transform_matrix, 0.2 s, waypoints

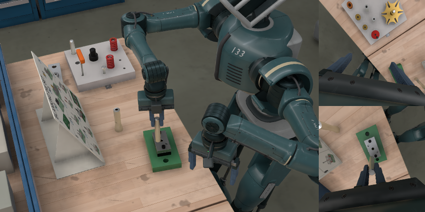R 389 45 173, -1 0 -100, -96 29 1, 17. L 338 360 244, -1 -2 -100, 66 -75 1, 110. Base. Camera 769 1204 1343, -24 -70 -67, -94 34 -3
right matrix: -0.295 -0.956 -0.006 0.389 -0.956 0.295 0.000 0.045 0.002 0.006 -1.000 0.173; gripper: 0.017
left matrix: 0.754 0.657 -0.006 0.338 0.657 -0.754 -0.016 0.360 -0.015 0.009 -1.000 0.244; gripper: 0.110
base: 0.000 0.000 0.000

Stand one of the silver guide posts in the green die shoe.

right matrix: -0.266 -0.964 -0.002 0.380 -0.964 0.266 0.007 0.079 -0.006 0.004 -1.000 0.148; gripper: 0.000
left matrix: 0.757 0.654 -0.003 0.338 0.653 -0.757 -0.018 0.360 -0.014 0.011 -1.000 0.244
base: -0.001 0.000 0.000
